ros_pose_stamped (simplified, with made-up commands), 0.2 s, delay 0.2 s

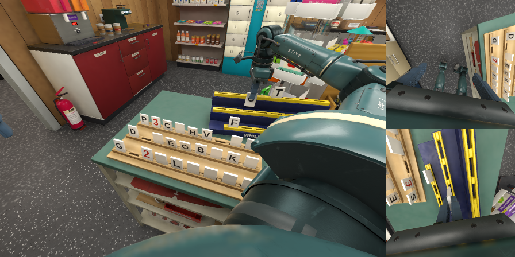R 331 -612 169, 0 1 -100, 61 -79 -1, 6. L 448 107 307, 0 0 -100, 0 -100 0, 110. Base. Head -43 41. Camera 91 -57 476, 55 -51 -66, -68 -73 0
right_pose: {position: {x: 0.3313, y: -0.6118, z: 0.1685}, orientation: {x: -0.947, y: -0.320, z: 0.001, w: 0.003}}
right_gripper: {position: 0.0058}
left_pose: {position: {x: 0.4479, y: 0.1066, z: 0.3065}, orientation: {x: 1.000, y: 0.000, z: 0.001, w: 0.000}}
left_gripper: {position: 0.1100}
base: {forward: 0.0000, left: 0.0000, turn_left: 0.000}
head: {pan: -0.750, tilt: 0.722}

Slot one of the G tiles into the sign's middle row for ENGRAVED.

right_pose: {position: {x: 0.3312, y: -0.6120, z: 0.1529}, orientation: {x: -0.947, y: -0.320, z: 0.001, w: 0.003}}
right_gripper: {position: 0.0000}
left_pose: {position: {x: 0.4478, y: 0.1064, z: 0.3066}, orientation: {x: 1.000, y: 0.000, z: 0.001, w: 0.000}}
base: {forward: -0.0001, left: 0.0001, turn_left: 0.000}
